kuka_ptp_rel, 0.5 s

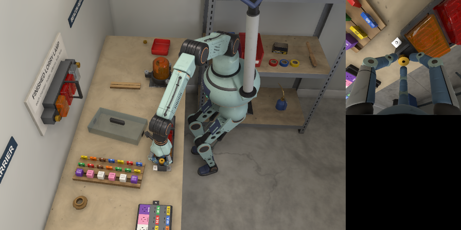R joints -48 53 64 -7 58 -132, 414 480 76, 0 0 -100, -100 -7 0, 30, tips 0 -23 146, 20 12 146, -20 12 147. Torso joints 271. Base. Camera 539 1276 1323, -14 -64 -76, -98 22 0

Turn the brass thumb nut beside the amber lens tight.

PTP_REL {A1 -0.02, A2 0.54, A3 -0.47, A4 -0.15, A5 0.21, A6 -30.51}
